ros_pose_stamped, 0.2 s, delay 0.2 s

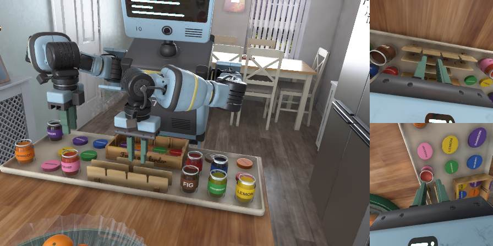R 569 -182 1050, 0 -1 -100, -100 -1 0, 24. L 604 36 1006, 0 0 -100, -6 -100 0, 24. Base. Camera 1264 258 1409, -91 -14 -39, -18 98 7
right_pose: {position: {x: 0.5689, y: -0.1821, z: 1.0500}, orientation: {x: 0.711, y: -0.703, z: 0.002, w: 0.001}}
right_gripper: {position: 0.0241}
left_pose: {position: {x: 0.6039, y: 0.0360, z: 1.0064}, orientation: {x: -1.000, y: 0.028, z: 0.001, w: 0.002}}
left_gripper: {position: 0.0244}
base: {forward: 0.0000, left: 0.0000, turn_left: 0.000}

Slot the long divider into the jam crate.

right_pose: {position: {x: 0.5689, y: -0.1822, z: 1.0503}, orientation: {x: 0.711, y: -0.703, z: 0.002, w: 0.001}}
left_pose: {position: {x: 0.6042, y: 0.0380, z: 1.0011}, orientation: {x: -0.963, y: 0.270, z: 0.000, w: 0.001}}
